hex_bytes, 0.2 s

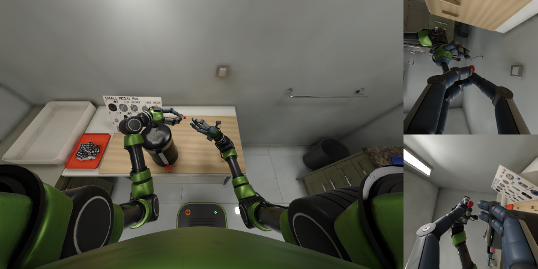R -39 575 439, -86 -23 46, -13 96 24, 26, tips 0 -22 145, 12 21 147, -12 21 147. L -115 545 449, 89 38 24, -26 0 97, 0, tips 0 5 145, 12 -8 146, -12 -3 146. Base. Head 0 58. Camera 1762, 0 85 53, 100 0 0

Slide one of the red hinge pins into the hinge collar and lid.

800800800800800800CB18008008008008008008008008008007FD8048047F67FAFFF800800800800800800800800800800800800800800
